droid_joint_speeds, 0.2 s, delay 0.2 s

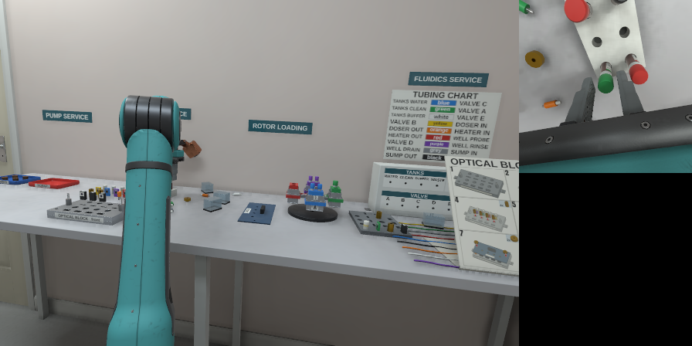R joints -7 18 77 0 85 37, 832 93 85, 0 0 -100, 50 86 -1, 30. Base. Camera -320 -126 312, 97 -15 -17, -14 -99 5

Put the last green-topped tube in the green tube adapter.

[0.00, 0.00, 0.00, 0.00, 0.00, 0.00, 0.86, 0.000, 0.000, 0.00]
